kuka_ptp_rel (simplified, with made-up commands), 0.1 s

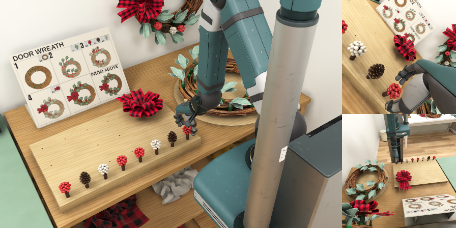R joints 4 36 140 -33 -10, 465 -18 57, 1 -11 -99, 100 7 0, 52, tips 15 13 124, 24 80 125, 7 80 125. Torso joints 717. Base. Camera -347 540 940, 66 -40 -64, -54 -84 -3

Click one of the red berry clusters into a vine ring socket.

GRIP(41.0)
